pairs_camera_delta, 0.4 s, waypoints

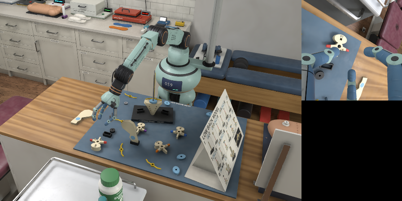R -248 93 1411, -47 87 16, -85 -50 16, 54, tips 0 -35 147, 30 17 147, -30 18 147. Base. Camera 1054, 3 -82 -57

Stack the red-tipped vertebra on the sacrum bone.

position x=-10 y=+84 z=+48 rotation rx=-0.4 ry=-0.3 rz=-0.4 grip=+1 thumb thumb_x=+0 thumb_y=+0 thumb_z=+0 index index_x=+0 index_y=+0 index_z=+0 middle middle_x=+0 middle_y=+1 middle_z=+0 | base forward=+0 left=+0 turn_left=+0.0
